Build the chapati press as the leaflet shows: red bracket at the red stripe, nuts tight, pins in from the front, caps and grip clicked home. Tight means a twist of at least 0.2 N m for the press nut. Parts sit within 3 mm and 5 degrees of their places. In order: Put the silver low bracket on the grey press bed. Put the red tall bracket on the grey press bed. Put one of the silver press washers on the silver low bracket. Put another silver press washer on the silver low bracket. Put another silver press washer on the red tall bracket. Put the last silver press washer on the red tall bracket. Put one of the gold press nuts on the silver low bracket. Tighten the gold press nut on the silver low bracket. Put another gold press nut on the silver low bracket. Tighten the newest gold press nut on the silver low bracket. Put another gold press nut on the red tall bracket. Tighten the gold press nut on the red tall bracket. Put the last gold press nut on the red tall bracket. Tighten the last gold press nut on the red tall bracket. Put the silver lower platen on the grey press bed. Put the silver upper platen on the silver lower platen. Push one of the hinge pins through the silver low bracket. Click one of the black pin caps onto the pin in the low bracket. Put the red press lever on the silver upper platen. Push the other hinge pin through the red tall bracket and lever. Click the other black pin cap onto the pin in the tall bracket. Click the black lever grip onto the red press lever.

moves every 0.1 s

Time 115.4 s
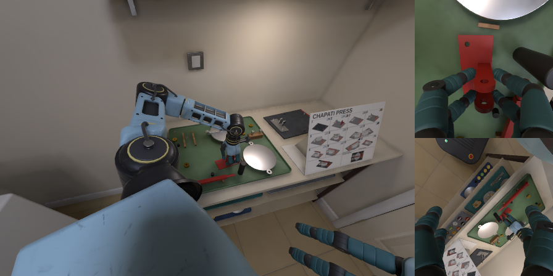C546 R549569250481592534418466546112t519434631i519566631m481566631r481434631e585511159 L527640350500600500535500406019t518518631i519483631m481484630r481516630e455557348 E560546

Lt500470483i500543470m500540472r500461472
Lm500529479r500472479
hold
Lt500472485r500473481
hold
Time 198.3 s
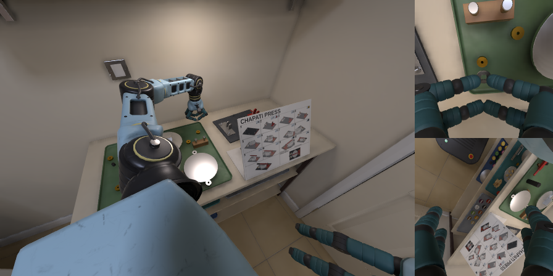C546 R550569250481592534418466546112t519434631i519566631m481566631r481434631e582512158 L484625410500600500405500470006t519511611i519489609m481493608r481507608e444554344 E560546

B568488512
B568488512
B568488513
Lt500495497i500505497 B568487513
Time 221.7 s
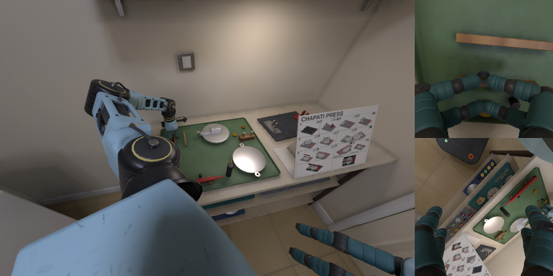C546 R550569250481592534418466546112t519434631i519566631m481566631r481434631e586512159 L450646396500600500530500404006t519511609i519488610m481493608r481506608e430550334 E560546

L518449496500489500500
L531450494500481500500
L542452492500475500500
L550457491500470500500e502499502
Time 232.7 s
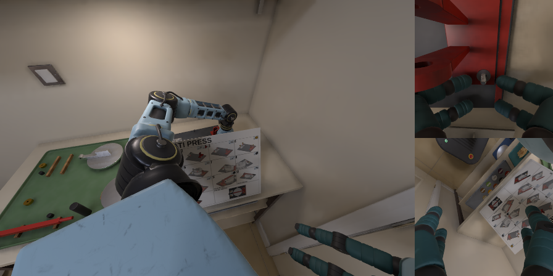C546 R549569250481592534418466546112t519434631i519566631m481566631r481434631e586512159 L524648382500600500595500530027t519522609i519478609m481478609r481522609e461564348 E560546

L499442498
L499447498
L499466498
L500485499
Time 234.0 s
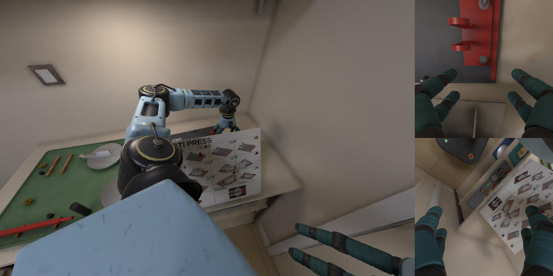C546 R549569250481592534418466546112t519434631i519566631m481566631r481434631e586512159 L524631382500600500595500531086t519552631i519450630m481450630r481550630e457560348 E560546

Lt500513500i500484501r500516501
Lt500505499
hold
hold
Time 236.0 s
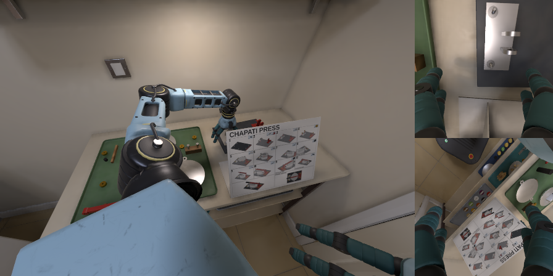C546 R550569250481592534418466546112t519434631i519566631m481566631r481434631e587512160 L525631382500600500595500531112t519566631i519434631m481434631r481566631e459560349 E560546

hold
hold
hold
hold
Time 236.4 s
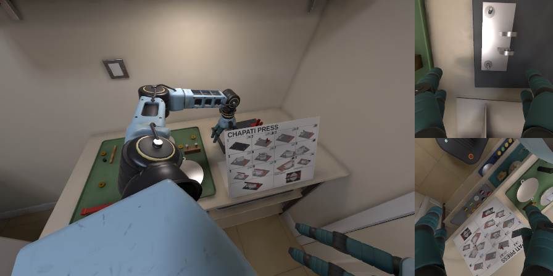C546 R549569250481592534418466546112t519434631i519566631m481566631r481434631e585512159 L524631382500600500595500531112t519566631i519434631m481434631r481566631e457559348 E560546

hold
hold
hold
hold
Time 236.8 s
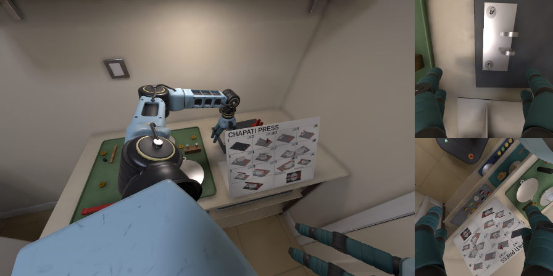C546 R550569250481592534418466546112t519434631i519566631m481566631r481434631e586512159 L524631382500600500595500531112t519566631i519434631m481434631r481566631e457559348 E560546

hold
hold
L480498503500511500500t500493500i500507500m500507500r500493500
L461498509500521500500t500488500i500512500m500512500r500488500
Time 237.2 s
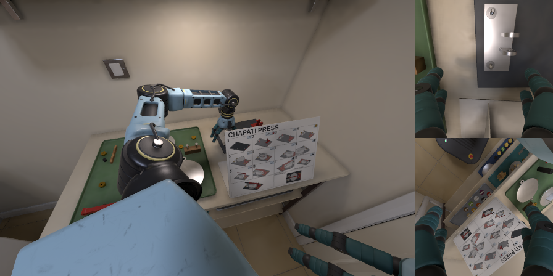C546 R549569250481592534418466546112t519434631i519566631m481566631r481434631e585512159 L521631383500600500597500525109t519562631i519437632m481437632r481563632e456559348 E560546

L445498513500529500500t500488500
L440497514500532500500t500489499i500511499m500510499r500490499
L439497513500533500500t500488500i500511500m500510500r500490500
L440497514500533500500t500488500i500511500m500511500r500489500
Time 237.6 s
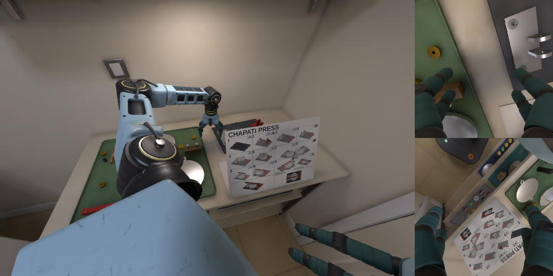C546 R550569250481592534418466546112t519434631i519566631m481566631r481434631e586512159 L502631388500600500599500489080t519547631i519451631m481450631r481550631e445553344 E560546

L440498514500533500500t500487500i500512500m500511500r500488500
L441497514500533500500t500488500i500511500m500511500r500489500
L440497514500533500500t500488500i500511500m500511500r500489500
L443497513500531500500t500495500i500512500m500511500r500488500
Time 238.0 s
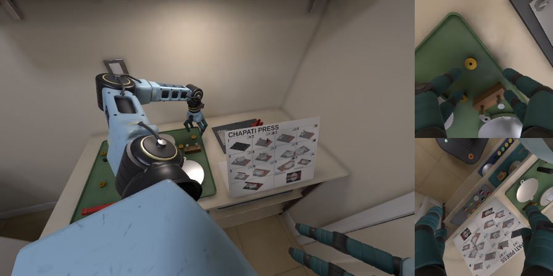C546 R550569250481592534418466546112t519434631i519566631m481566631r481434631e586512159 L482630393501600500588499452053t519532631i519464631m481462631r481537631e436548339 E560546

L459498509500522501500t500495500i500505500m500510500r500494500
L478499504i500505500m500505500r500495500
L493499500t500499500i500502500m500501500r500499500
Lt500493499i500512498m500510498r500488498
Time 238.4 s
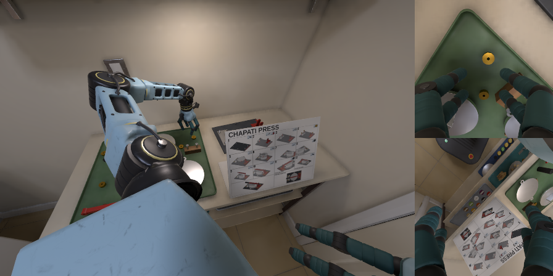C546 R550569250481592534418466546112t519434631i519566631m481566631r481434631e586512159 L474630395500600500580500440044t519530631i519469631m481469632r481531631e434545337 E560546

Lt500499500i500501500m500502500r500498500
Lt500493499i500510498m500511498r500489498
L501508498t500503500i500497500m500498500r500503500
L505523495501500499500
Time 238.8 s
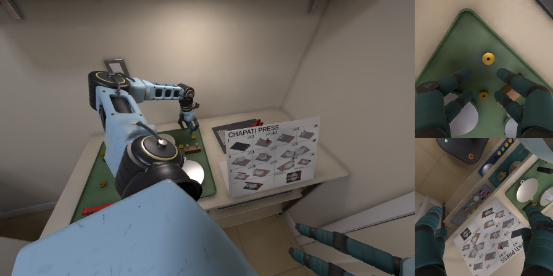C546 R550569250481592534418466546112t519434631i519566631m481566631r481434631e586512160 L474631395500600500580500440035t519526630i519475630m481475630r481525630e434546337 E560546

L507537494i500495501
L506543495
L503539497
L500530498
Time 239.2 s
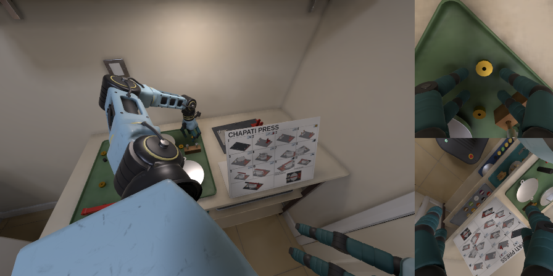C546 R550569250481592534418466546112t519434631i519566631m481566631r481434631e586512159 L476645393500600500580499440042t519529631i519471631m481472631r481529631e437549340 E560546

L500519498
hold
hold
L500500499
hold
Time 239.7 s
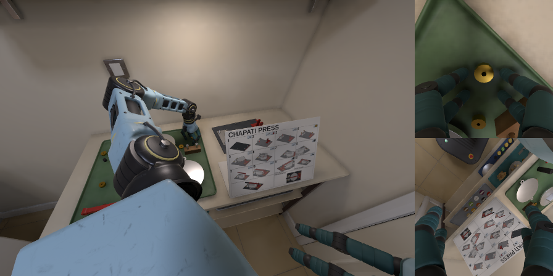C546 R550569250481592534418466546112t519434631i519566631m481566631r481434631e586512159 L476648393501600500580500440042t519529631i519471631m481472631r481529631e439551341 E560546

hold
Lt500496501i500505500m500504501r500496501
hold
Lt500495500i500505500m500505500r500495500
Lt500494500i500505500m500506500r500494500
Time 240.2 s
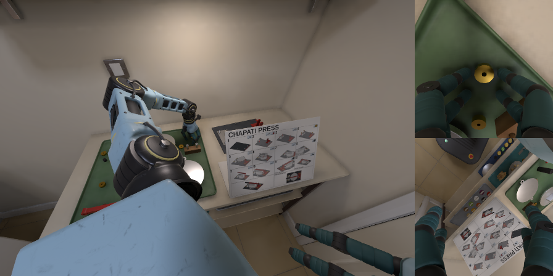C546 R550569250481592534418466546112t519434631i519566631m481566631r481434631e586512159 L476648393501600500580500440034t519525631i519475631m481474632r481525631e439551341 E560546

Lt500494500i500505500m500506500r500494500
Lt500495500i500505500m500506500r500495500
Lt500495500i500505500m500506500r500494500
Lt500499500i500503500m500506500r500494500
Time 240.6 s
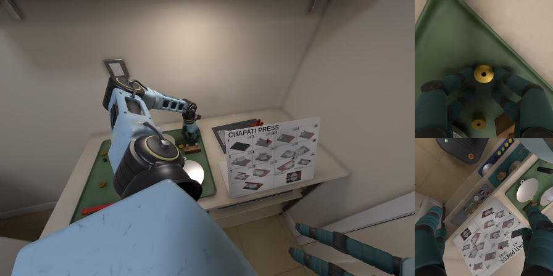C546 R550569250481592534418466546112t519434631i519566631m481566631r481434631e586512159 L476648393500600500580500440024t519520631i519479631m481480632r481519631e439551341 E560546

Li500500499m500506500r500494500
Lm500507500r500494500
Lm500507499r500494499
Lm500507499r500494500
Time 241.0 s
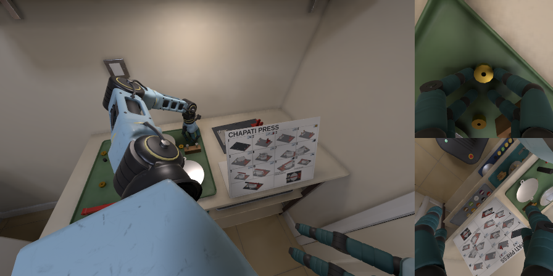C546 R550569250481592534418466546112t519434631i519566631m481566631r481434631e586512160 L476648393500600500580500440025t519520632i519479631m481484632r481512631e439551341 E560546

L500500499500500500500m500507499r500495500
Li500499500m500506499r500495500
Lm500506500r500495500
Lm500505500
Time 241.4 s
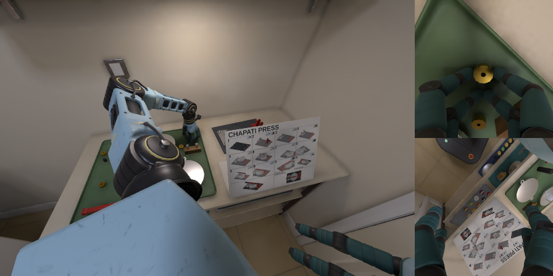C546 R550569250481592534418466546112t519434631i519566631m481566631r481434631e586512159 L476649393500600500580500440025t519520631i519478631m481491631r481507631e439551341 E560546

Lm500505500
Lt500493498i500508498m500508496r500492496
Lt500488496i500517495m500516492r500484492
Lt500484493i500523491m500522487r500477486
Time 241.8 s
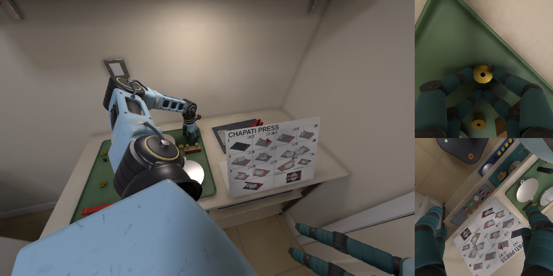C546 R550569250481592534418466546112t519434631i519566631m481566631r481434631e586512159 L476649393500600500580500440021t519517631i519480630m481494631r481505631e439551341 E560546

Lt500485494r500478487
Li500522491
hold
hold
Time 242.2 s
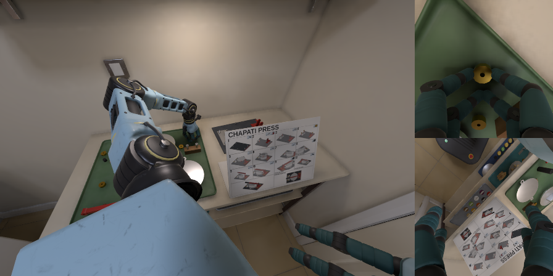C546 R550569250481592534418466546112t519434631i519566631m481566631r481434631e586512159 L476649393500600500580500440020t519516630i519480630m481494631r481504631e439551341 E560546

L500492499
L500483499
L500468499
L502457497e485491490
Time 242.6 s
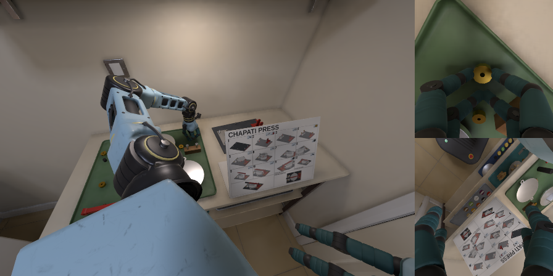C546 R550569250481592534418466546112t519434631i519566631m481566631r481434631e586512159 L476644393500600500580500440020t519516630i519480630m481494631r481504631e438549340 E560546

L512456495500497500500e489494492
L525462491500493500500e496498497
L541475488500488500500
L555486484499484500500
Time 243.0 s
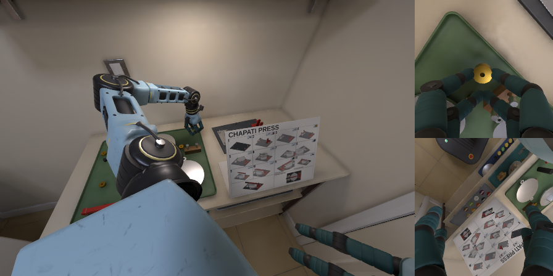C546 R550569250481592534418466546112t519434631i519566631m481566631r481434631e586512160 L483631392500600501584500445020t519516630i519480630m481494631r481504631e436548338 E560546

L563494482499482500500
L566496481500481500500
L566496480500481500500
L566495480500481500500
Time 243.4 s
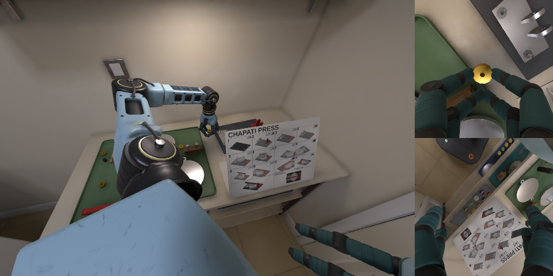C546 R550570250481592534418466546112t519434631i519566631m481566631r481434631e586512159 L504630386500600500593500464020t519516630i519480630m481494631r481504631e444553344 E560546

L566496480500481500500
L562496481500482500500
L545497486500487500500
hold
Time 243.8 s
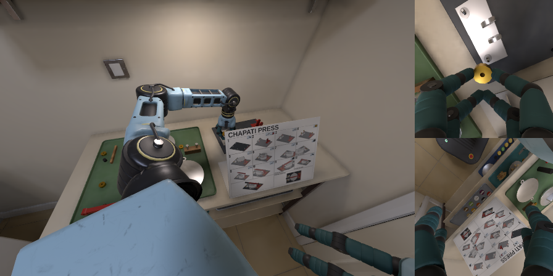C546 R549570250481592534418466546112t519434631i519566631m481566631r481434631e585512159 L525629380499600500599501484020t519516630i519480630m481494631r481504631e457559348 E560546

hold
hold
L499498499501500499500
hold
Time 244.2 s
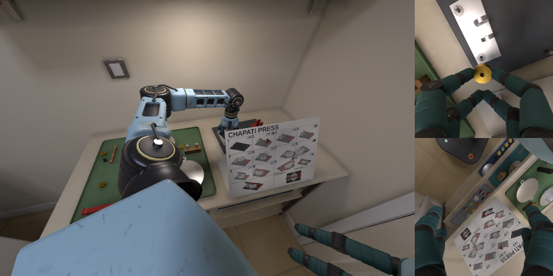C546 R549569250481592534418466546112t519434631i519566631m481566631r481434631e586512159 L527629380500600500599500486020t519516630i519480630m481494631r481504631e458560349 E560546

L500499499
Lt500487495i500523490
L499507499
L497520501
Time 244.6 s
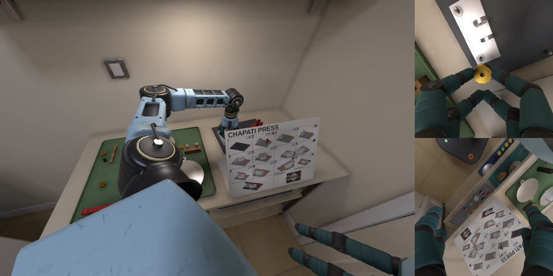C546 R549570250481592534418466546112t519434631i519566631m481566631r481434631e586512159 L527629380500600500599500486020t519516630i519480630m481494631r481504631e458560348 E560546

L496529501
L497529501
L498521499
L499511499
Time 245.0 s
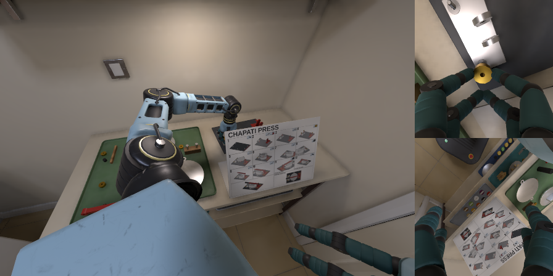C546 R549569250481592534418466546112t519434631i519566631m481566631r481434631e586512159 L526639380500600500599500486020t519516630i519480630m481494631r481504631e459562348 E560546

hold
hold
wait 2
L500499498500499500500
L500500498
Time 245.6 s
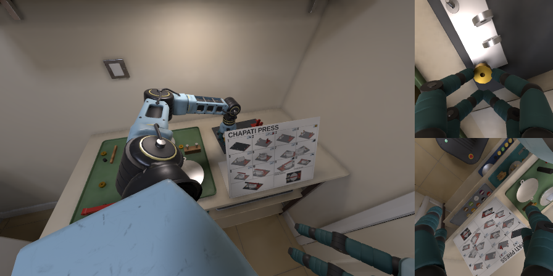C546 R549569250481592534418466546112t519434631i519566631m481566631r481434631e586512159 L526640380500600500599500487020t519516630i519480630m481494631r481504631e460563348 E560546

L499501498
L499502498
L499504498
L499505498
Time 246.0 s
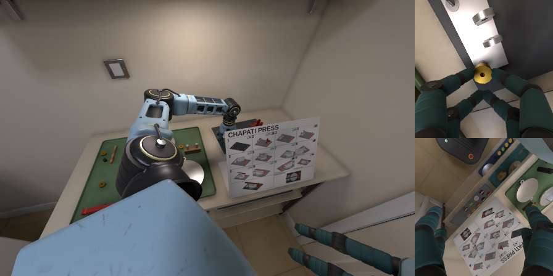C546 R549569250481592534418466546112t519434631i519566631m481566631r481434631e586512159 L526641380500600500599500487020t519516630i519480630m481494631r481504631e460563348 E560546

L500506499
L500506499
L500506499
L500506499
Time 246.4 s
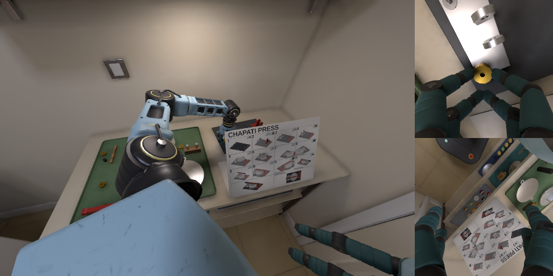C546 R549570250481592534418466546112t519434631i519566631m481566631r481434631e586512159 L526643380500600500599500487020t519516630i519480630m481494631r481504631e460564348 E560546

L500506499
L500505498
L499503498
L500499499
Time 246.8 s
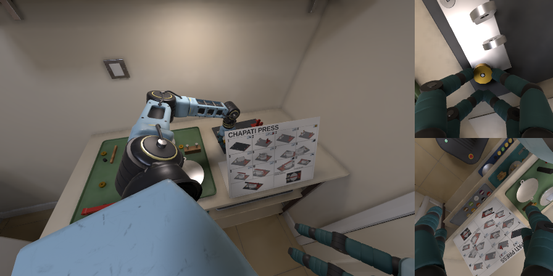C546 R549569250481592534418466546112t519434631i519566631m481566631r481434631e586512160 L526645380500600500599500487019t519516630i519481630m481494631r481504631e461564349 E560546

hold
L500499499
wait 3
Lt500489497i500520492m500518490r500482490
Lt500496498i500508497m500508496r500492496
Lt500501500i500499500m500499500r500501500
Lt500503500i500497500m500497500r500503500
Lt500504500i500496500m500496500r500505500
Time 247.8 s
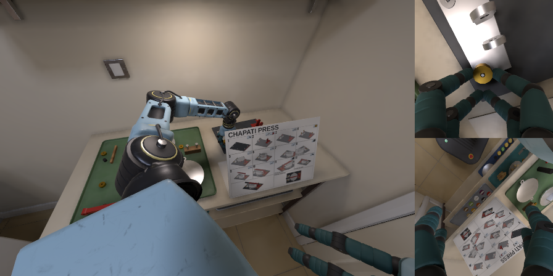C546 R549570250481592534418466546112t519434631i519566631m481566631r481434631e586512160 L526645380500600500599500487024t519518630i519479630m481492631r481506631e461564349 E560546

Lt500510500i500491500m500484500r500517500
Lt500506500i500491500r500517500
Lt500502501i500496501
Li500502501
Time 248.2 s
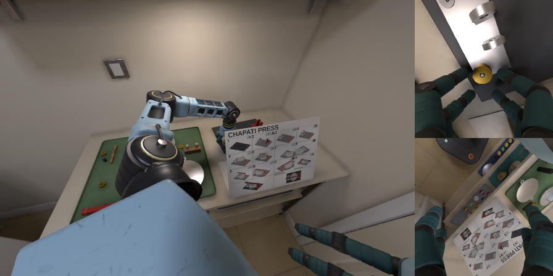C546 R549569250481592534418466546112t519434631i519566631m481566631r481434631e586512159 L526645380500600500599500487039t519525631i519471631m481478631r481522631e461564348 E560546

Li500505501
hold
hold
hold
